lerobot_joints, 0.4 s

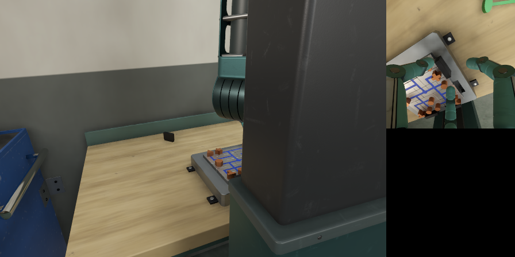R joints 57 -13 119 41 -103 100, 259 -144 87, 0 0 -100, -82 -57 0, 64, tips 0 -41 152, 34 19 152, -36 21 152. Torso joints 842. Base. Camera -297 224 366, 90 -24 -36, -27 -96 -5
{"j1.pos": 56.6, "j2.pos": -12.7, "j3.pos": 119.4, "j4.pos": 41.2, "j5.pos": -103.4, "j6.pos": 100.0, "grip.pos": 43, "thumb_x.pos": 0.0, "thumb_y.pos": -40.7, "thumb_z.pos": 152.4, "index_x.pos": 33.8, "index_y.pos": 19.5, "index_z.pos": 152.2, "middle_x.pos": -36.0, "middle_y.pos": 20.8, "middle_z.pos": 152.3, "t1.pos": 842.1, "forward.pos": 0.0, "left.pos": 0.0, "turn_left.pos": 0.0}

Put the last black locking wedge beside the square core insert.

{"j1.pos": 55.3, "j2.pos": -12.2, "j3.pos": 119.1, "j4.pos": 41.1, "j5.pos": -103.0, "j6.pos": 100.8, "grip.pos": 41, "thumb_x.pos": 0.0, "thumb_y.pos": -37.5, "thumb_z.pos": 151.9, "index_x.pos": 31.9, "index_y.pos": 18.6, "index_z.pos": 151.7, "middle_x.pos": -32.2, "middle_y.pos": 18.8, "middle_z.pos": 151.8, "t1.pos": 842.1, "forward.pos": -0.2, "left.pos": 0.0, "turn_left.pos": 0.0}
